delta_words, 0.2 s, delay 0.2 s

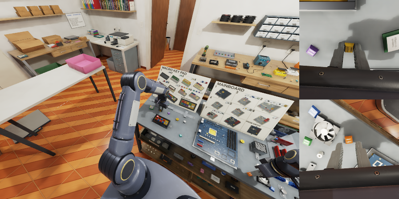R 557 640 87, 0 100 0, -99 0 -11, 24. L 96 683 542, 0 100 0, -81 0 59, 19. Base. Camera 695, 0 72 70, 100 0 0

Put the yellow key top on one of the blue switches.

R right 0 L up 12 tipaway 0 close 19 B500500500
